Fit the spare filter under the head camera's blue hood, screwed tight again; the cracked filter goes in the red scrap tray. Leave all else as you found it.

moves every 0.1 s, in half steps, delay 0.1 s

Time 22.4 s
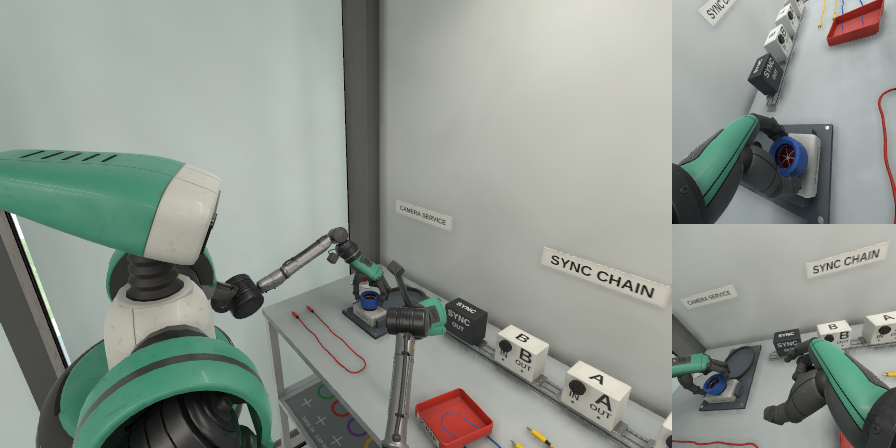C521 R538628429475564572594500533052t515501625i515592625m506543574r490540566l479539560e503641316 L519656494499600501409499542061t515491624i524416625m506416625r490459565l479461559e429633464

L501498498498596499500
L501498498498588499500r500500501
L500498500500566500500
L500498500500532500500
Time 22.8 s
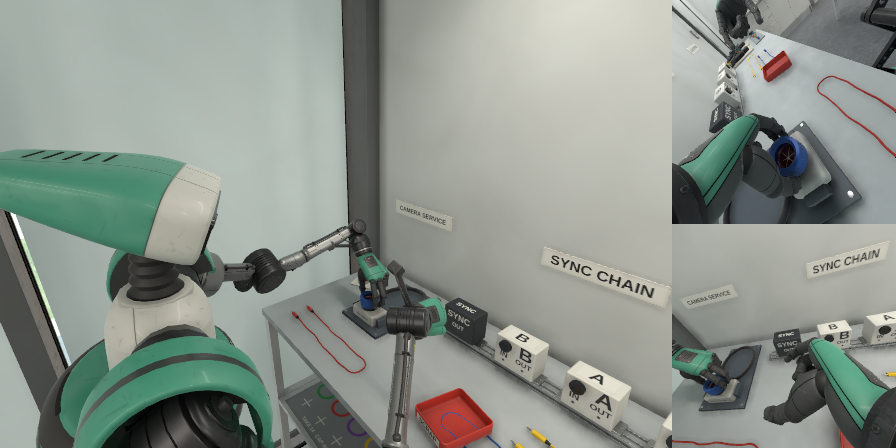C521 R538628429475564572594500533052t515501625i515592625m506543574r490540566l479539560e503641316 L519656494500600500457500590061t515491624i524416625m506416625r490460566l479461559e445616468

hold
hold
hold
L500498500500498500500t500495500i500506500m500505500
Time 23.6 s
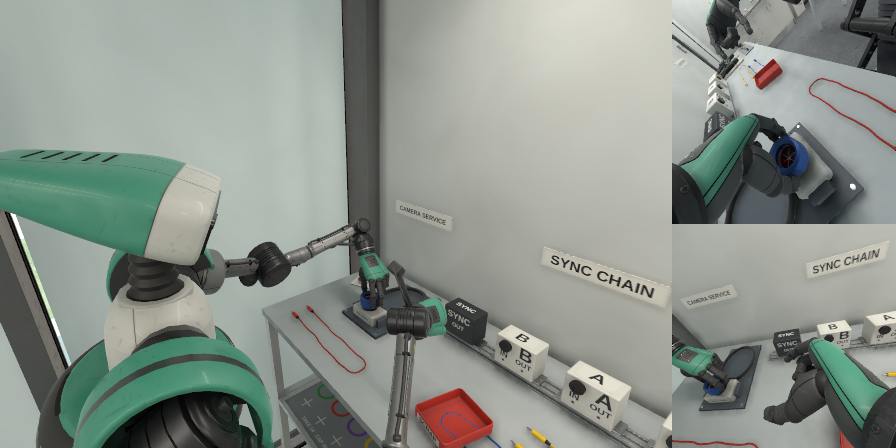C521 R538628429475564572594500533052t515501625i515592625m506543574r490540566l479539560e503641316 L519656494500600500462500593054t515488624i524419625m506420625r490460566l479461559e449611467

L499500502500430500500t503466493i498516498m500514496r500500497l501500497
L497498501500412500500t503465491i498517497m500515495r500500497e422586490
L498498499500396500500t502468492i498518497m500515496r500500497l501499497
L498498499500386500500t503472494i498516498m500513497r500500497
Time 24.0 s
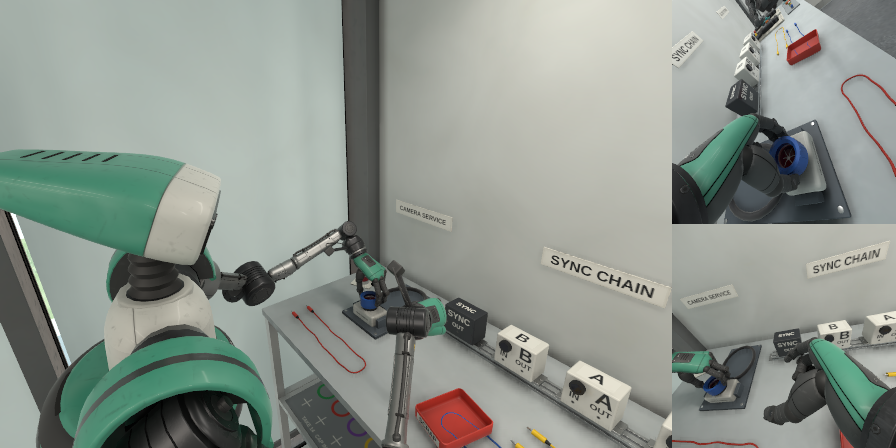C521 R538628429475564572594500533052t515501625i515592625m506543574r490540566l479539560e503641316 L519656494500600500420499560050t514486624i524420625m506421625r490460563l479461557e437625467

L499498497500384500500t503477496i498513499m500511498r500500497l500500498e439564466
L499498497500382500500t502482497i499511499m500509498r500500497l500500498
L501498498500382500500t502486498i499508499m500507499l500500498
L502498497502382501500t502490499i499506499m500505499r500499497l500499498e514532453
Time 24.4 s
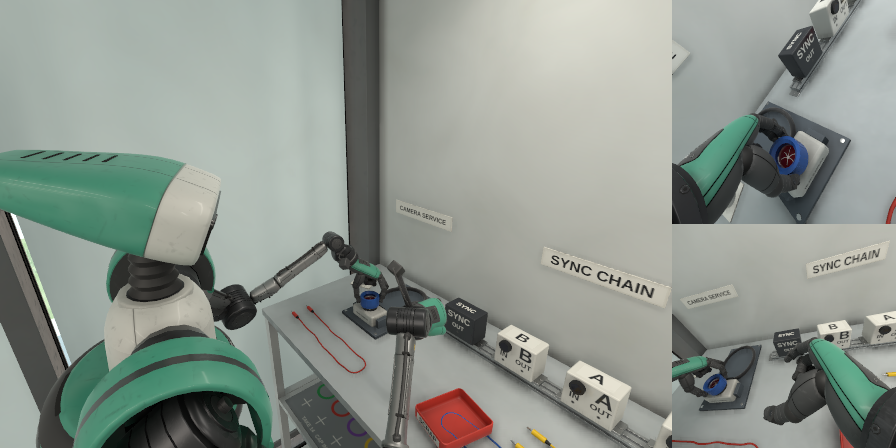C521 R538628429475564572594500533052t515501625i515592625m506543574r490540566l479539560e503641316 L518656494500600500403500477051t514486624i524420626m506421625r490460559l479460554e424639460

L501498498502382501500t502491499l500499498
L501500498501382503500t502488499i499507499
L501498498501382503500t502483498i499509499m500507499r499499499l500499499
L504498498501382503500t502479497i499510499m500508498
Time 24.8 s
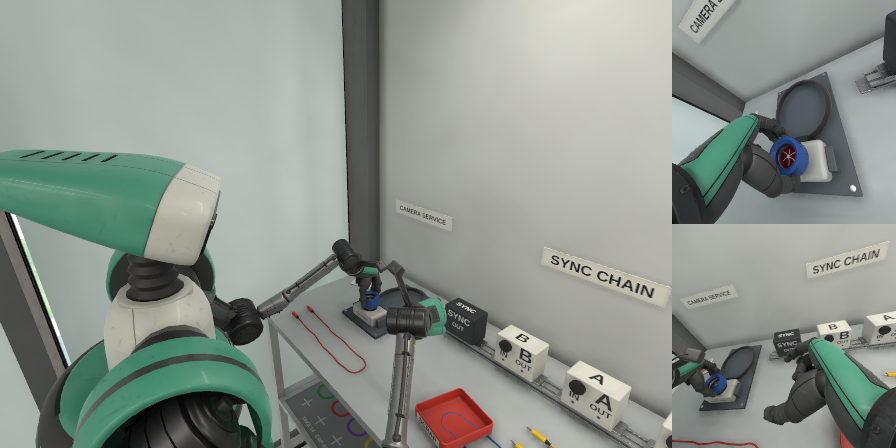C521 R538628429475564572594500533052t515501625i515592625m506543574r490540566l479539560e503641316 L518656494500600499455500411052t515488624i524421625m506421625r490459557l478459551e430644450

L504500498501382503500r500498499
L503498499501384503500t503480497m500507499
L502498501501390503500
L502498501501402503500t504481498i499508499m500506499e595428459
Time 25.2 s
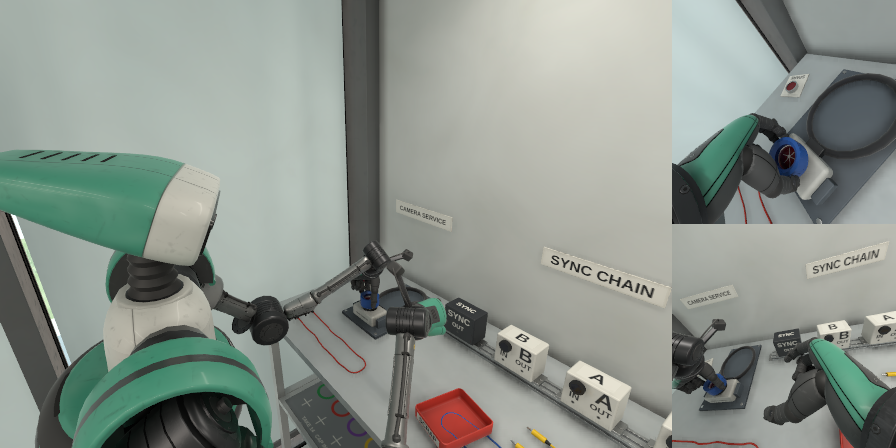C521 R538628428475564572594500533052t515501625i515592625m506543574r490540566l479539560e503641316 L518656494501600500539499408051t513488624i524422625m506422625r490457556l478458551e449637442

L501498498500440504500
Lt506481498i499506499m500505499
L502500501499496502500t505483498
hold
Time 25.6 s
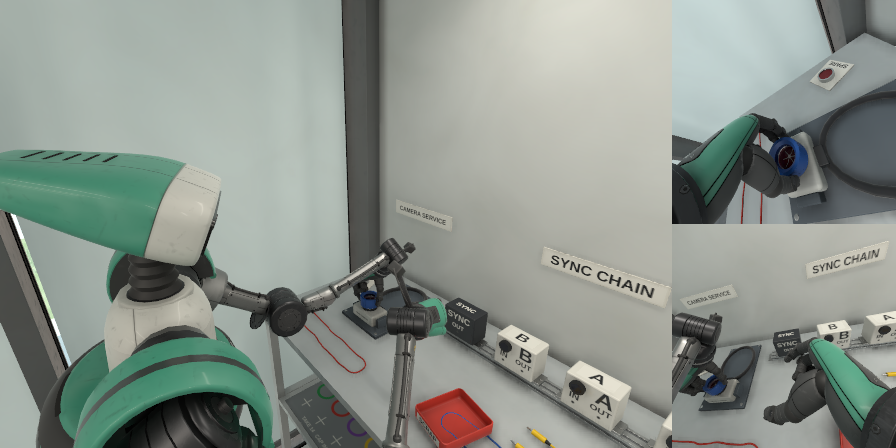C521 R538628429475564572594500533052t515501625i515592625m506543574r490540566l479539560e503641316 L518656494500600500569500428051t514488624i524421625m506422625r490457556l478458551e462628437

hold
L502500501500500500500
hold
hold
